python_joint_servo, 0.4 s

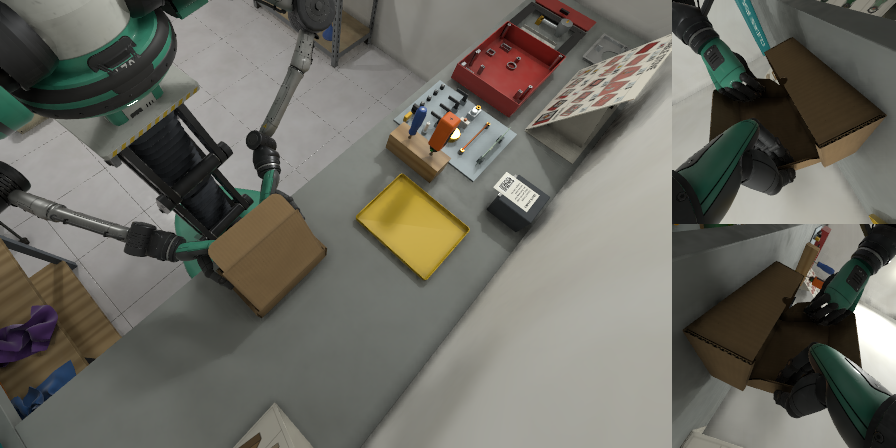R joints -25 23 -12 119 38 -8 -105, 435 -165 946, 95 -23 -22, 24 97 1, 0, tips 14 34 124, 21 49 124, 4 50 125, -12 52 121, -27 54 109. L joints 64 44 -116 112 -54 -50 40, 452 36 945, 97 4 -23, -4 100 -1, 1, tips 14 -31 125, 20 -47 124, 5 -47 125, -12 -57 121, -28 -61 109. Torso joints 378. Base. Camera 682 -169 1673, -19 33 -92, 80 60 6
right.servo_j([-0.438, 0.404, -0.205, 2.073, 0.660, -0.140, -1.833])
right.gripper.move(0.000)
right.move_thumb(0.014, 0.034, 0.124)
right.move_index(0.021, 0.049, 0.124)
right.move_middle(0.004, 0.050, 0.125)
right.move_ring(-0.012, 0.052, 0.121)
right.move_little(-0.027, 0.054, 0.109)
left.servo_j([1.114, 0.763, -2.030, 1.951, -0.943, -0.868, 0.704])
left.gripper.move(0.001)
left.move_thumb(0.014, -0.031, 0.125)
left.move_index(0.020, -0.047, 0.124)
left.move_middle(0.005, -0.047, 0.125)
left.move_ring(-0.012, -0.057, 0.121)
left.move_little(-0.028, -0.061, 0.109)
torso.move(0.378)
base.move(0.000, 0.000, 0.000)

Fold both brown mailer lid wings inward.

right.servo_j([-0.435, 0.419, -0.222, 2.053, 0.663, -0.101, -1.837])
right.move_thumb(0.017, 0.040, 0.122)
right.move_index(0.020, 0.047, 0.124)
right.move_middle(0.004, 0.050, 0.124)
right.move_ring(-0.012, 0.053, 0.121)
left.servo_j([1.105, 0.757, -2.030, 1.936, -0.961, -0.873, 0.714])
left.gripper.move(0.000)
left.move_thumb(0.016, -0.036, 0.123)
left.move_middle(0.005, -0.044, 0.124)
